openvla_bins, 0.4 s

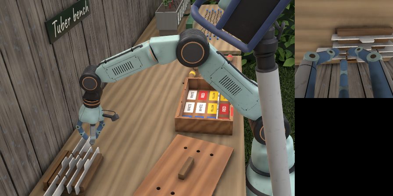R -211 149 1217, -10 86 51, -70 30 -65, 23, tips 0 -20 146, 17 10 147, -17 10 146. Base. Camera 846, -9 -86 -50

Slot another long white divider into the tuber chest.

66 157 103 130 126 128 43 128 128 128 128 128 128 128 128 128 128 128 128
